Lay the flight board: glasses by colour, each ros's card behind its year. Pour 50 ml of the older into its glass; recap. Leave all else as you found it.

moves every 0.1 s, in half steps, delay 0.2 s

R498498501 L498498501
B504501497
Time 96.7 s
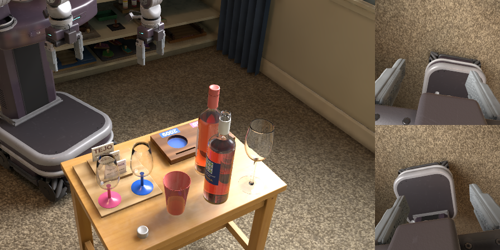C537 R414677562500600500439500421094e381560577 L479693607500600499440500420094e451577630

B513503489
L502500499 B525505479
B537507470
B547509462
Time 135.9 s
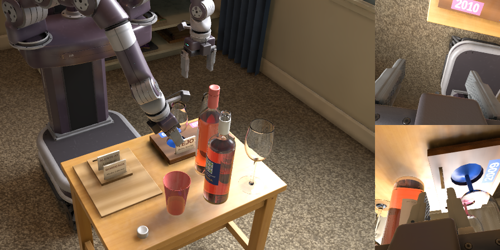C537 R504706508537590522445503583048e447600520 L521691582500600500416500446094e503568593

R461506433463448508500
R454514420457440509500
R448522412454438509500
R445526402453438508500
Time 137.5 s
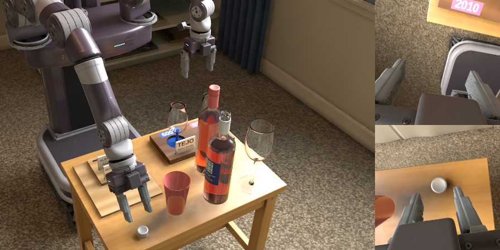C537 R482719440530587461420501440048e436618501 L521691582501600500416500446094e503568594

hold
hold
R504514495
R510530488
R511534486
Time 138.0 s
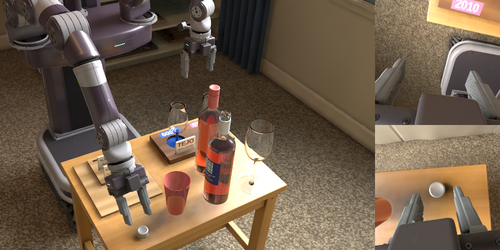C537 R482719440531586460421500439048e436619501 L521691582501600500416500446094e503568594

R511530486500500500497
R509528489
R509522489
R505512494
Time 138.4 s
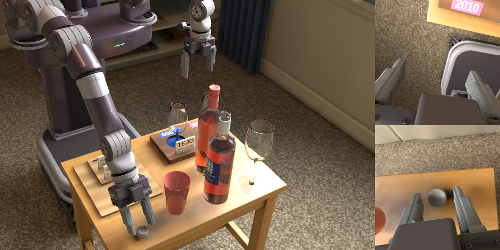C537 R485727436530587461421500439045e437631500 L521691582501600500416500446094e503568594

hold
hold
R497498500498500499495
hold
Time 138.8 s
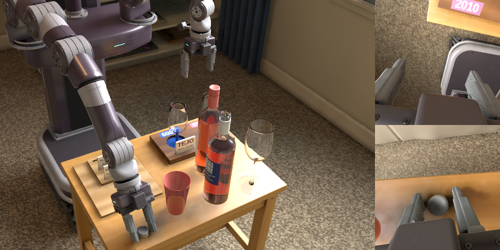C537 R486730435530587460421500439045e437634500 L521691582501600500416500446094e503568594

R499498502500500500495
hold
R500498500500500500495
hold
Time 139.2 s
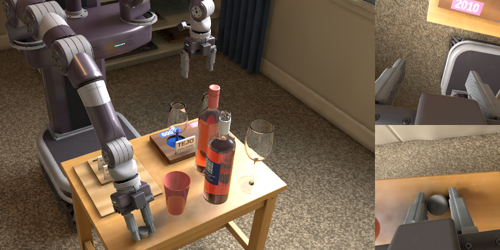C537 R486730435530586460421500439035e437634500 L521691582501600500416500446094e503568593

R499498502500500500495
hold
R499498502500500500495
hold
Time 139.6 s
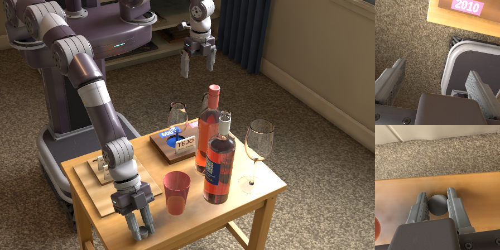C537 R486730435530587460420500439030e437634500 L521691582500600500416500446094e503568593

hold
R495478506 L487500487500492503461
R490456512 L475500470501482506460
R485436519 L462502449502472510460
R476422524 L448506430503464512471
R455430528 L440508421503462512500
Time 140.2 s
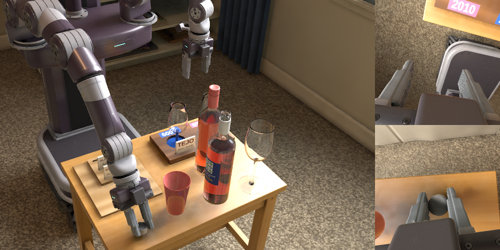C537 R485725436530586460420500439030e437628500 L519692579498600500419499441055e502568591

R433444529 L435510415501462511500
R423460526 L435510412501466511500
R417472523 L438512417500470513500
R409476524501498498500e425488540 L439514416498470512500
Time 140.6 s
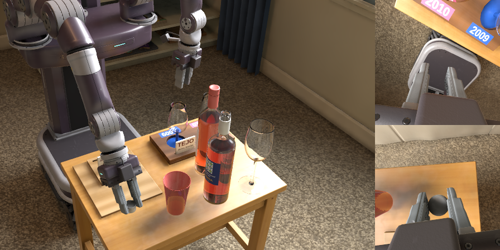C537 R474710443530586459420499440030e430606503 L504694560489599501442495419026e496572576

R398474531 L437518406500466513500
R397476530 L434520396502460514500
R406478525 L438522389500454516500
R421482522 L442524387501448518500
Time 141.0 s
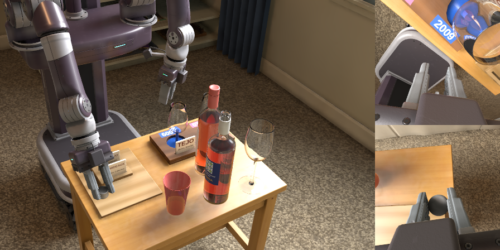C537 R454704448531586460421500439030e413603514 L491698540480598499464492407026e490579563

R442486518 L446524385501442521500
R462492513 L448526386501438521500
R482496506 L449526395502440520500
R493498502 L451524402501444518500
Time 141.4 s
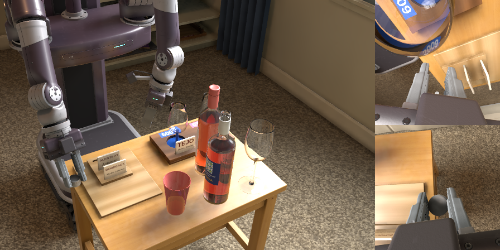C537 R440701452531586460421500439030e405601520 L479703518470595493499493400026e487588554

L458522418499454514500
L468516438498464512500
L478510457498474509500
L487506472499482507500
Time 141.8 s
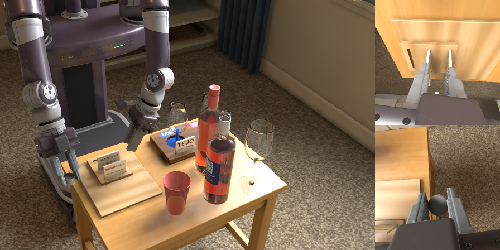C537 R438701453530587460421500439030e404600521 L469709497463591482539498408026e483599545

L494502488
hold
L500498500
hold
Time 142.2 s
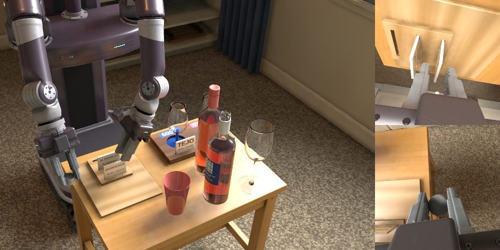C537 R438701453530587460421500439030e404600521 L465710490461589477552501414026e481603543

hold
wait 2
R502496504
hold
hold
